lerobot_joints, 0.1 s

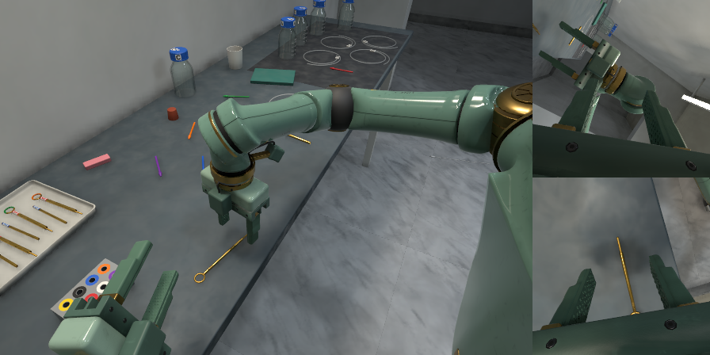R joints 89 28 -66 98 127 -136 51, 546 -131 44, 0 -1 -100, -90 43 -1, 60. L joints 76 42 -60 91 -45 52 20, 589 52 166, 7 -100 0, 38 2 93, 50. Torso joints 178. Camera 403 254 517, 17 -74 -66, -97 -23 0
{"right_j1.pos": 88.8, "right_j2.pos": 28.5, "right_j3.pos": -66.5, "right_j4.pos": 98.1, "right_j5.pos": 126.7, "right_j6.pos": -136.1, "right_j7.pos": 50.8, "right_grip.pos": 55, "left_j1.pos": 75.7, "left_j2.pos": 41.9, "left_j3.pos": -60.2, "left_j4.pos": 91.4, "left_j5.pos": -44.7, "left_j6.pos": 52.0, "left_j7.pos": 20.0, "left_grip.pos": 45, "t1.pos": 177.7}

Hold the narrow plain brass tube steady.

{"right_j1.pos": 88.8, "right_j2.pos": 27.9, "right_j3.pos": -66.6, "right_j4.pos": 97.5, "right_j5.pos": 126.4, "right_j6.pos": -136.0, "right_j7.pos": 50.7, "right_grip.pos": 55, "left_j1.pos": 75.7, "left_j2.pos": 41.9, "left_j3.pos": -60.2, "left_j4.pos": 91.3, "left_j5.pos": -44.7, "left_j6.pos": 52.1, "left_j7.pos": 19.9, "left_grip.pos": 45, "t1.pos": 177.7}
